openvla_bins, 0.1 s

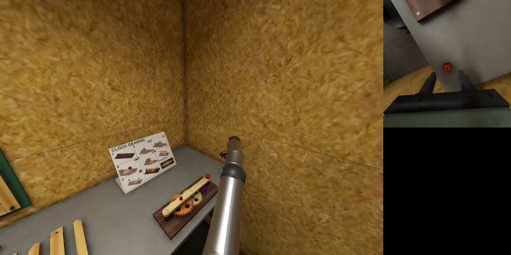R 280 306 920, 0 94 34, -42 -31 85, 54. Base. Camera 671, 0 -94 -34

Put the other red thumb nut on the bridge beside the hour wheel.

128 132 130 128 126 126 126 128 128 128
